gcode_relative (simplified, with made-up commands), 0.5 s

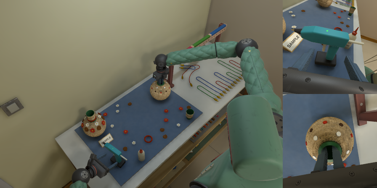R 812 -387 941, 0 0 -100, -7 -100 0, 14. L 606 227 905, 13 -86 -50, -99 -15 0, 78. Base. Camera 53 427 2083, 51 -42 -75, -67 -74 -4

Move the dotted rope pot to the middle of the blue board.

T1 G91 G1 X-20.3 Y52.6 Z7.0 A0.0 B0.0 C0.0 S18.7
